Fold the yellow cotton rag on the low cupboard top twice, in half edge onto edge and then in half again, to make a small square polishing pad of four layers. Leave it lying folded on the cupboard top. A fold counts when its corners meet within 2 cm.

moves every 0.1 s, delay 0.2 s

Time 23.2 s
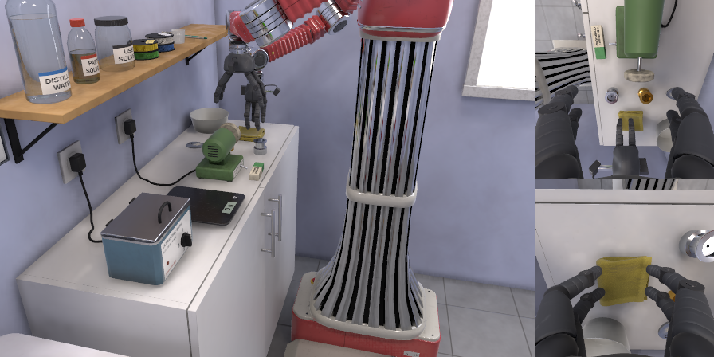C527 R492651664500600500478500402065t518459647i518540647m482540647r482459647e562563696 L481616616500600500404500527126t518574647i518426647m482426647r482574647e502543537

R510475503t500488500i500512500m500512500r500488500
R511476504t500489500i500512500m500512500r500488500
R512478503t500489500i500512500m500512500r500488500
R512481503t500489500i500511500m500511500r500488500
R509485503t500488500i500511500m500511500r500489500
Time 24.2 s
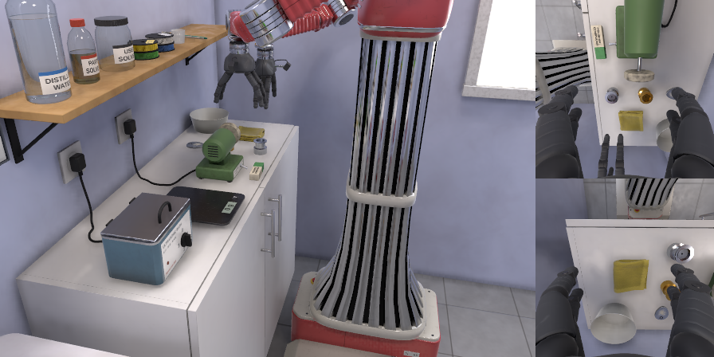C527 R501631666500600500478500402126t518426647i518574647m482574647r482426647e570559709 L481616616500600500404500527126t518574647i518426647m482426647r482574647e502543537

hold
hold
hold
hold
hold
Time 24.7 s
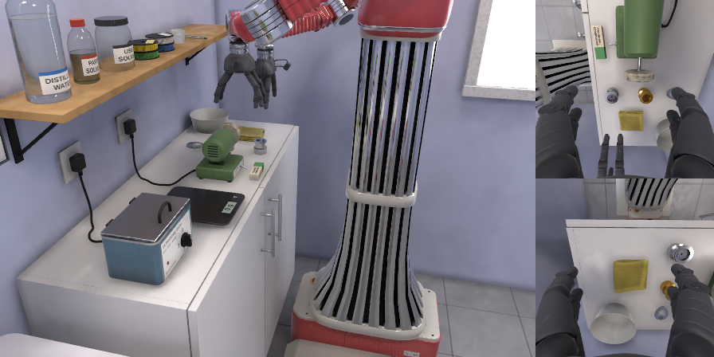C527 R501631666500600500478500402126t518426647i518574647m482574647r482426647e570559709 L481616616500600500404500527126t518574647i518426647m482426647r482574647e502543537

hold
hold
hold
hold
hold
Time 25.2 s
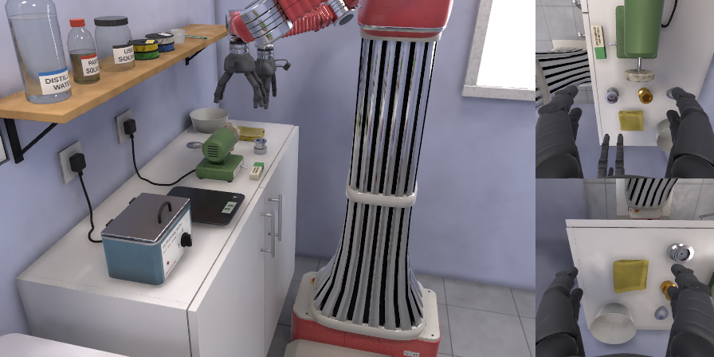C527 R501631666500600500478500402126t518426647i518574647m482574647r482426647e570559709 L481616616500600500404500527126t518574647i518426647m482426647r482574647e502543537

done
